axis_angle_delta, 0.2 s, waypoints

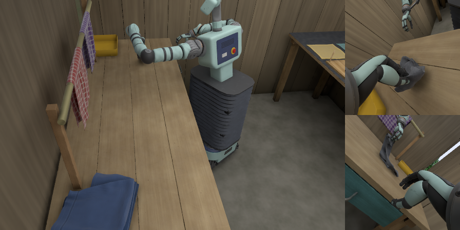R 473 -33 863, 23 36 -91, 50 76 42, 40, tips 13 13 104, 18 66 105, 4 66 105. L 483 355 943, 0 0 -100, -42 91 -1, 1, tips 11 -30 106, 18 -43 106, 4 -44 106. Base. Camera -1019 1434 1893, 55 -52 -66, -66 -75 4

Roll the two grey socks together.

right position: 0.0 0.0 0.0; rotation: -0.08 0.25 -0.97 0.3; gripper: 4.1; thumb: 0.0 -0.1 0.0; index: 0.0 0.0 0.0; middle: 0.0 0.0 0.0
left position: -2.5 3.6 -2.3; rotation: 0.08 0.16 -0.98 2.1; gripper: 0.0; thumb: 0.8 -4.2 -2.5; index: -0.3 2.7 -1.6; middle: 0.0 1.5 -0.9
base: -0.1 -0.1 0.0
